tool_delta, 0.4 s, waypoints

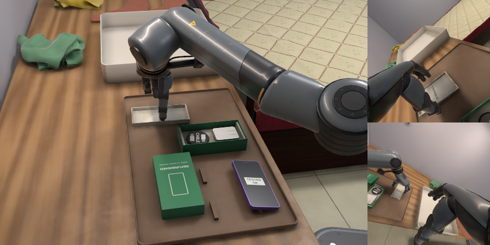R 158 227 895, 0 100 0, -99 0 12, 96, tips 17 -13 122, 29 106 123, 6 107 125, -18 107 121. L -46 499 766, 1 100 0, 10 0 -99, 74, tips 17 -1 124, 28 -92 125, 6 -91 125, -13 -41 66. Base. Camera 547, 1 59 81, 100 -1 0

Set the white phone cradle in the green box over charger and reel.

R500500500 L497496505501499498495t500501500i500501499m500500500r500500500 B500500500
